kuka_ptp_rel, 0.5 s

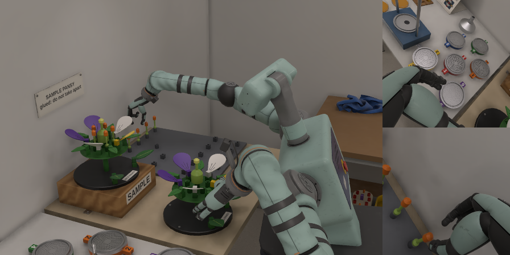R joints 109 64 -76 39 117 -69 16, 781 -407 873, 0 1 -100, 100 6 0, 16, tips 12 19 105, 13 59 105, 6 37 63. L joints 159 147 -77 134 -99 123 -108, 329 352 1038, 36 -80 -48, -52 -60 62, 81, tips 13 10 103, 18 -89 104, 3 -89 105. Torso joints 75. Base. Camera 119 1372 1680, 22 -89 -41, -97 -23 -3

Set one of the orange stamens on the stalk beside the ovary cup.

R: PTP_REL {A1 0.03, A2 0.29, A3 -0.12, A4 0.82, A5 -0.23, A6 0.09, A7 0.60}
R: GRIP(16.3)
